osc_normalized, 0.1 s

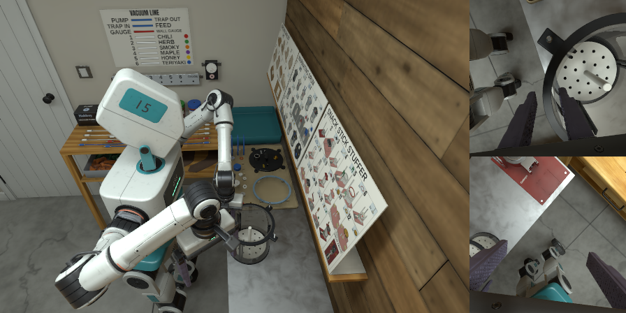R 359 -338 1294, 0 0 -100, -72 -70 0, 128. L 336 6 1001, 0 -1 -100, 100 2 0, 36. Base. Camera 481 -702 1997, -11 75 -66, 99 15 -1

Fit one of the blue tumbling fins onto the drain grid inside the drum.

[0.000, 0.000, 0.000, 0.000, 0.000, 0.000, -1.00, -0.001, 0.000, 0.094, 0.000, 0.000, 0.000, 0.44, 0.000, 0.000, 0.000]
